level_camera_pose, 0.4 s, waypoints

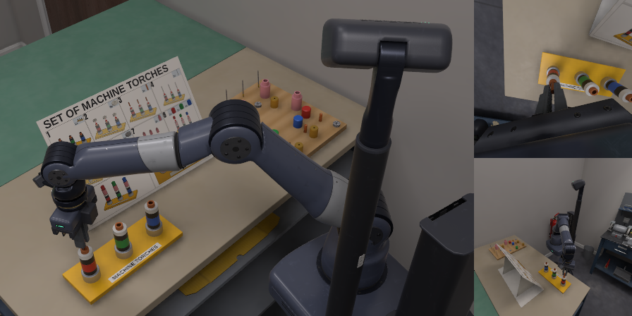R -336 1002 834, -1 100 0, 26 0 96, 8. Base. Camera 1147, 0 67 74, 100 0 0
R416750459499600500526500596008 B500500500

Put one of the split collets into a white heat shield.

R416753458499600500526500596000
